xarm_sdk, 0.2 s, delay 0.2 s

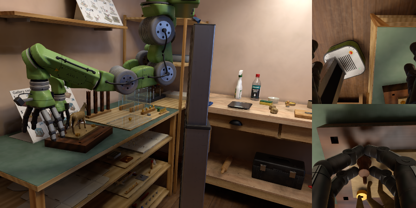R 588 14 907, -2 1 -100, -17 -98 -1, 0, tips 18 -6 146, 18 7 146, -18 15 146, -18 -16 146. L 439 450 1046, 0 0 -100, 92 -39 0, 126, tips 18 74 147, 18 -74 147, -18 -74 147, -18 74 147. Base. Camera -18 1244 1356, 8 -97 -23, -99 -10 4
right.set_servo_cartesian([587.9, 14.3, 907.2, -179.5, 1.2, -9.9])
right.set_gripper_position(0)
right.move_thumb(18.0, -5.5, 146.2)
right.move_index(18.4, 7.3, 145.9)
right.move_middle(-18.4, 14.8, 146.0)
right.move_ring(-18.4, -15.6, 146.1)
left.set_servo_cartesian([439.5, 450.0, 1045.6, -179.9, 0.2, 66.8])
left.set_gripper_position(850)
left.move_thumb(18.4, 74.0, 146.6)
left.move_index(18.4, -74.1, 146.5)
left.move_middle(-18.4, -74.1, 146.5)
left.move_ring(-18.4, 74.1, 146.5)
base.move(0.0, 0.0, 0.0)

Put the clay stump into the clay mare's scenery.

right.set_servo_cartesian([588.0, 14.2, 906.8, -179.5, 1.2, -9.9])
right.set_gripper_position(89)
right.move_thumb(18.0, -16.8, 146.1)
right.move_index(18.4, 17.4, 145.9)
right.move_middle(-18.4, 17.9, 146.0)
right.move_ring(-18.4, -17.6, 146.1)
left.set_servo_cartesian([439.7, 450.0, 1045.6, -179.9, 0.2, 66.8])
base.move(0.1, 0.0, 0.0)
